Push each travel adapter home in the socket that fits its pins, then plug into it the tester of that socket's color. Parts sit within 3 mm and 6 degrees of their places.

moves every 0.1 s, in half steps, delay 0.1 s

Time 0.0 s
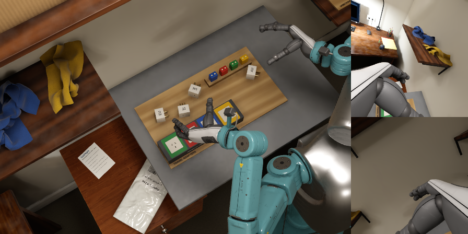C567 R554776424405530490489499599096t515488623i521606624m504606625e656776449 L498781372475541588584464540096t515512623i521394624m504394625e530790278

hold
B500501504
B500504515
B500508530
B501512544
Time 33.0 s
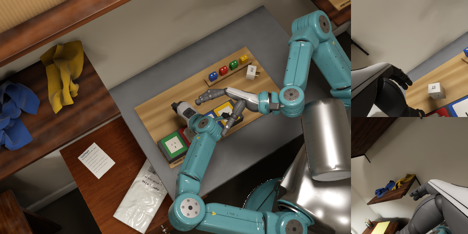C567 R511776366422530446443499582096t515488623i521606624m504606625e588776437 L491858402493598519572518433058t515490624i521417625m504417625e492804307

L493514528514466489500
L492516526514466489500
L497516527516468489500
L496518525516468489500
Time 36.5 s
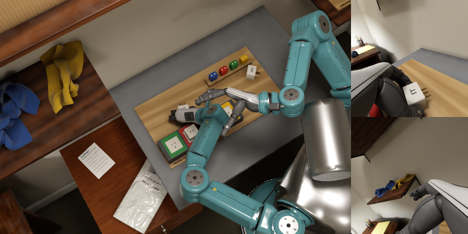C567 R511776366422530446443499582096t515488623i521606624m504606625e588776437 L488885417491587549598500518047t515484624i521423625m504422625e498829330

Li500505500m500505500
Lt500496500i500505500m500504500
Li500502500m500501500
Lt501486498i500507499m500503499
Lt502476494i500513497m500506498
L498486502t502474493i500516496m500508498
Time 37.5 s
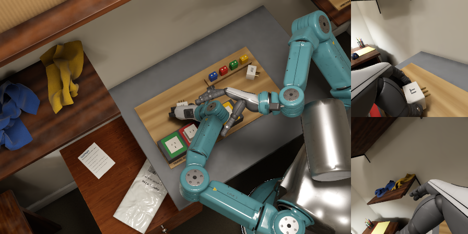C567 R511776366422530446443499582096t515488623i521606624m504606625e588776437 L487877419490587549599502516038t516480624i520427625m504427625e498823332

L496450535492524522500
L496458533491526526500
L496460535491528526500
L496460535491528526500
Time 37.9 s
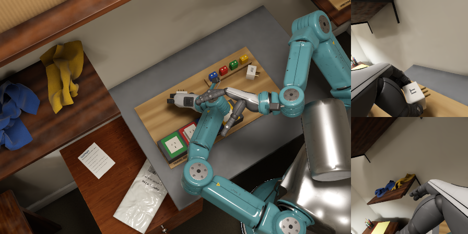C567 R511776366422530446443499582096t515488623i521606624m504606625e588776437 L486867427484588545598519498038t516480624i520427625m504427625e500817335

L499464537491528526500
L499464537491528526500e513472516
L499466537491528526500
L501466536491528526500
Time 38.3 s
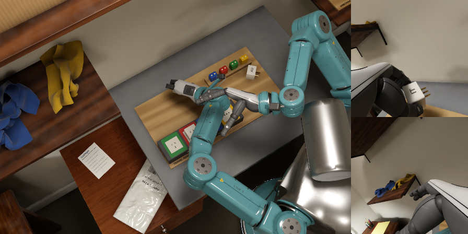C567 R511776366422530446443499582096t515488623i521606624m504606625e588776437 L486859434477587543591536477038t516480624i520427625m504427625e503812338

L502468536491528526500
L504470534491528526500
L506470531491528526500
L507474527491528526500t501474493i500517496m501509498
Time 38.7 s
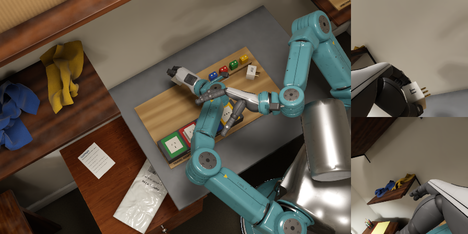C567 R511776366422530446443499582096t515488623i521606624m504606625e588776437 L486853442469585542576549457038t516480624i520427625m504427625e505809340

L511476525491528526500e509478504
L512476522491528526500
L516478520491528526500
L517482515490526524500
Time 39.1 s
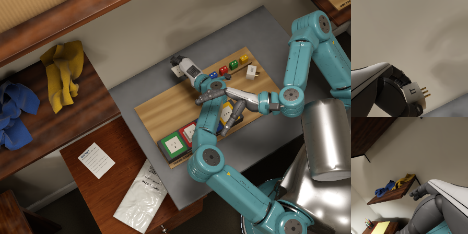C567 R511776366422530446443499582096t515488623i521606624m504606625e588776437 L488847447461582543555558439038t515480624i521427625m505427625e507805341

L518484511490528524500
L521484506491528526500
L525486502491528526500
L528490497490528524500e499474486
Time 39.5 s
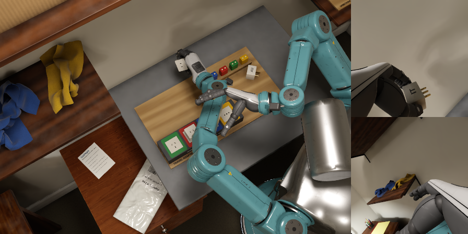C567 R511776366422530446443499582096t515488623i521606624m504606625e588776437 L492844449455577545530561427038t515480624i521427625m505427625e506802339

L529492493490528524500
L530494486491528526500
L533496482491528526500
L535498477491528526500
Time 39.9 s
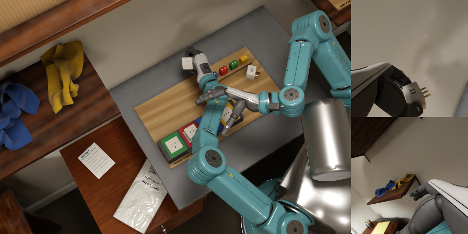C567 R511776366422530446443499582096t515488623i521606624m504606625e588776437 L498842447451571550503558419038t515480624i521427625m505427625e506797335

L538502473491528526500
L539506469490528524500
L540508464490526524500e484496470
L542510460491526526500
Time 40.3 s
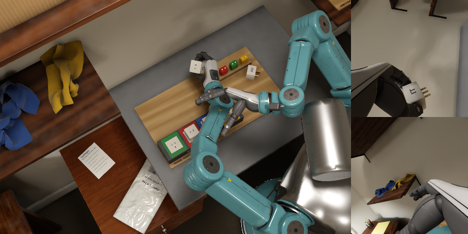C567 R511776366422530446443499582096t515488623i521606624m504606625e588776437 L506842441448566555476551417038t515480624i521427625m505427625e503795329

L543514458491528526500
L544518453491528526500
L544522451490528524500
L544526449488528525500e497480474
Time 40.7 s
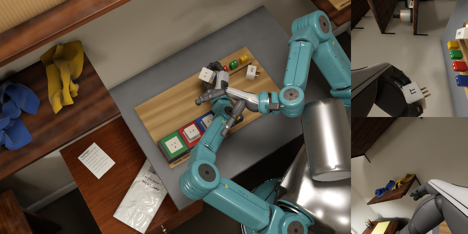C567 R511776366422530446443499582096t515488623i521606624m504606625e588776437 L515846432448559561451538422038t515480624i521427625m505427625e500793323

L542528450489528526500e500482480
L542532450491528526500e499488482
L538536450491528526500e497496484
L534540453491526526500e498494488
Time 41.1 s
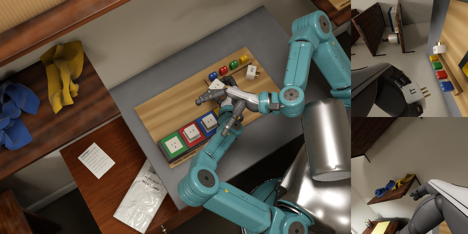C567 R511776366422530446443499582096t515488623i521606624m504606625e588776437 L524852422450554568430522432038t515480624i521427625m505427625e500791319

L531546458491526526500
L526550463490524522500
L521554470491520518500
L514552479494514511500
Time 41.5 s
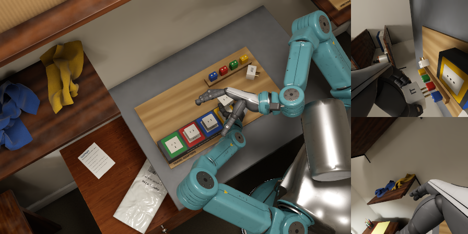C567 R511776366422530446443499582096t515488623i521606624m504606625e588776437 L530861413454551573417504445038t515480624i521427625m505427625e499792319

L508546488
L503530495
L502514498
hold
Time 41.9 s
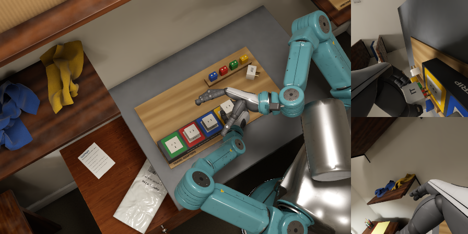C567 R511776366422530446443499582096t515488623i521606624m504606625e588776437 L532869411455550574414500448038t515480624i521427625m505427625e497798320

Lt502474493m500510497
hold
L498500500500500502500
L498504500502500502500
L498508498504500501500
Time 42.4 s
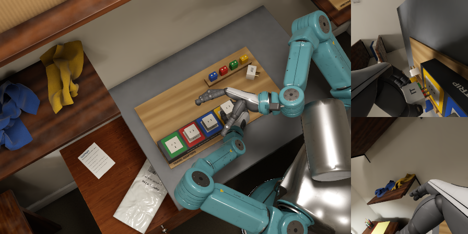C567 R511776366422530446443499582096t515488623i521606624m504606625e588776437 L532870411455550574414499448038t515480624i521427625m504427625e497798320

L498508498
L500508498502500500500
L500506500
L500508500
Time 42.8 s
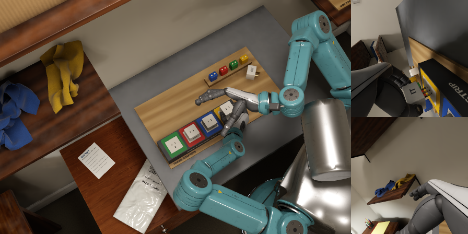C567 R511776366422530446443499582096t515488623i521606624m504606625e588776437 L531871411455548575414500448038t515480624i521427625m504427625e496801319

L500508500
L500510500e501502506
hold
hold
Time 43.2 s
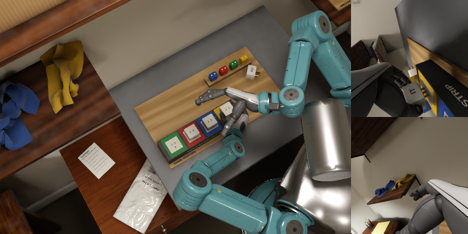C567 R511776366422530446443499582096t515488623i521606624m504606625e588776437 L531873411455548575414501448038t515480624i521427625m504427625e496802320

hold
L500508500502500500500
L500516500
L500522498504500499500
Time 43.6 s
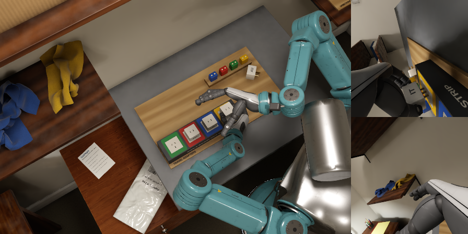C567 R511776366422530446443499582096t515488623i521606624m504606625e588776437 L531874411455547576414501448038t514480624i521427625m504426625e496803320

L500524498
L498520498t506474493m500511497
L500512498500500500500
hold
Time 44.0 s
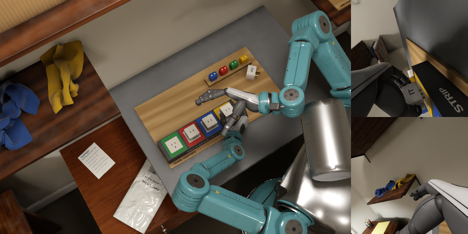C567 R511776366422530446443499582096t515488623i521606624m504606625e588776437 L532875411455545577414502448038t513480624i520427625m504426625e495807320

hold
L498502500t504480496i500513498m500508498
L498498500t501493499i500504499m500503499
L498498500t500501500i500499500m500499500
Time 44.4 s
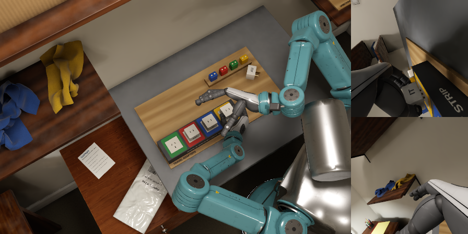C567 R511776366422530446443499582096t515488623i521606624m504606625e588776437 L531875411455546577414502448039t514480624i520427625m503426625e495806320

Lt499501500i500499500m500499500
Lt500502500i500499500m500498500
L500496500498500498500t500502500i500498500m500498500
L498482502488500492500t500506500i500495500m500494500
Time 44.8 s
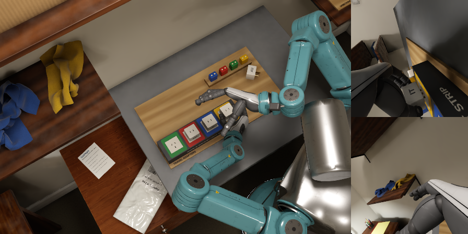C567 R511776366422530446443499582096t515488623i521606624m504606625e588776437 L531875411455547576414502448044t513483624i520424625m503423626e495806320

L498466502477500488500t501505500i500493500
L499454504471500485500i501496500m501497500
L501452504469500483500
L499464504470500483500t501500500
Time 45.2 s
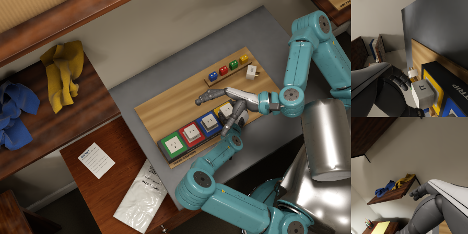C567 R511776366422530446443499582096t515488623i521606624m504606625e588776437 L531867411461564566415501448054t514487624i521419625m504419626e500790319

L498480502470500483500
L492492501470500483500
L486494502470500483500
L476496500470500483500
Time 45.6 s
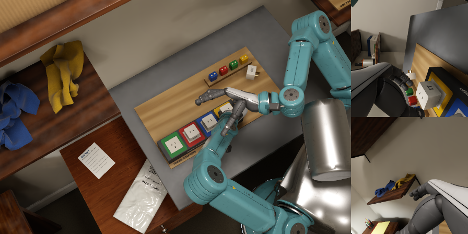C567 R511776366422530446443499582096t515488623i521606624m504606625e588776437 L530865411470581550415501448053t515487624i521419625m504419626e506781321

L469498497470500483500
L465502498470500483500
L467506498473500485500e504508522
L479514498482500491500e495518515
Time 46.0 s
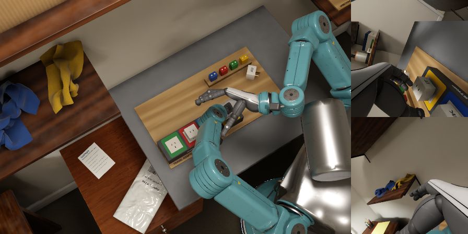C567 R511776366422530446443499582096t515488623i521606624m504606625e588776437 L524866410480592532415500448053t515487624i521419625m504419626e509780325

L493524497e490522510
L500528500498500498500e489522508
L500528500e489520504
L498538498e487526506
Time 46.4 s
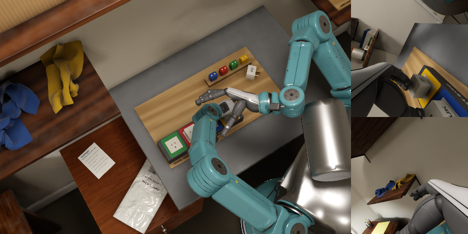C567 R511776366422530446443499582096t515488623i521606624m504606625e588776437 L523868410483594530415501448053t515487624i520419625m504419626e507784326

L498546498e490526510
L496546499e494520511
L496538501e501512516
L496510501i503500502e510492508
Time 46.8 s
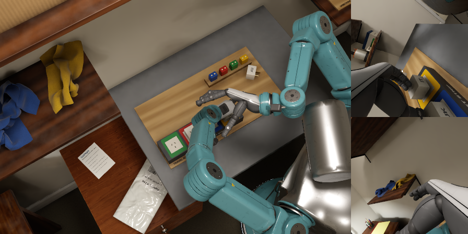C567 R511776365422530446443499582096t515488623i521606624m504606625e588776437 L524869409485593532415504448053t515487624i518419624m504419626e504787324

L496482501e514478499
L496478503i504500502e512480500
L500482502
Li501500500
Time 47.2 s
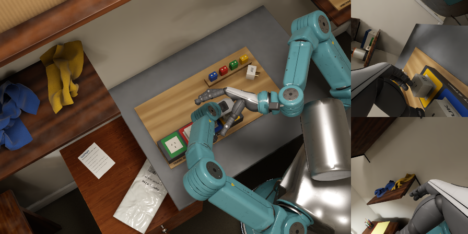C567 R511776366422530446443499582096t515488623i521606624m504606625e588776437 L523866409483594529415501448054t515487624i522419626m504419626e505785324

Li499501499
hold
hold
L500510498
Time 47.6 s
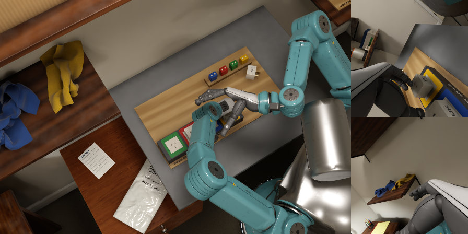C567 R511776366422530446443499582096t515488623i521606624m504606625e588776437 L523866409482594529415500448053t515487624i521420625m504419626e506784324

L500522498
L500526500e491518504
L500526500i500499500e490518502
L498534498e491520504
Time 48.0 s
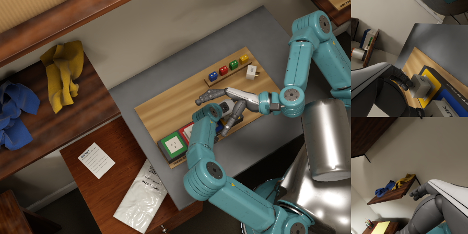C567 R511776366422530446443499582096t515488623i521606624m504606625e588776437 L523868409483594530415501448052t515487624i520421625m504419626e504786324

L498542498e494520509
L498550498i502497502e497520515
L496556499e500520522
L496558499e502516522
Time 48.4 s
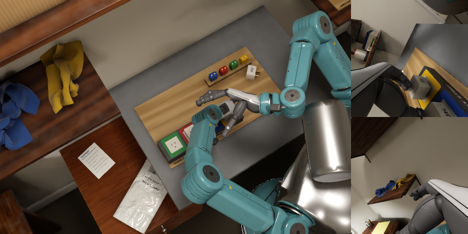C567 R511776365422530446443499582096t515488623i521606624m504606625e588776437 L524868409485593533415504448052t515487624i518422623m504419626e502789322

L494550499i505495503e506508521
L495504505500500500500i505494503
Li506494503
hold
